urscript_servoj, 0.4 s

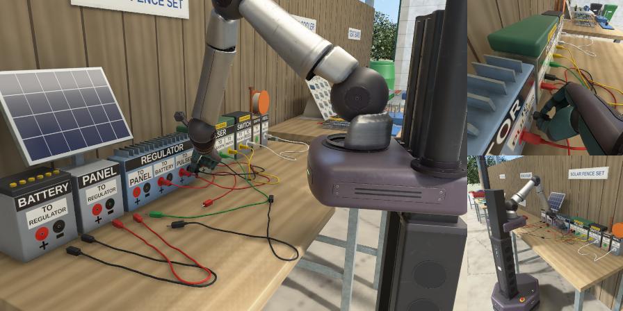R joints 11 54 -11 106 83 -32 20, 512 -294 57, 49 -21 -84, -39 -92 0, 1, tips 16 36 124, 16 59 125, 6 45 63, -10 43 56, -22 42 51. Torso joints 742. Base. Camera 174 799 425, 18 -94 -27, -98 -19 0
servoj([0.1935, 0.9350, -0.1965, 1.8429, 1.4444, -0.5574, 0.3410])
rq_move(254)
set_thumb([0.016, 0.036, 0.124])
set_index([0.016, 0.059, 0.125])
set_middle([0.006, 0.045, 0.063])
set_ring([-0.010, 0.043, 0.056])
set_little([-0.022, 0.042, 0.051])
set_torso([0.742])
set_base([0.000, 0.000, 0.0000])

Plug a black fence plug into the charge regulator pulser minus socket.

servoj([0.1987, 0.9471, -0.1868, 1.7944, 1.4949, -0.5595, 0.2804])
rq_move(255)
set_thumb([0.021, 0.060, 0.113])
set_index([0.021, 0.031, 0.112])
set_ring([-0.011, 0.043, 0.056])
set_little([-0.021, 0.041, 0.052])
set_base([0.000, 0.000, -0.0002])
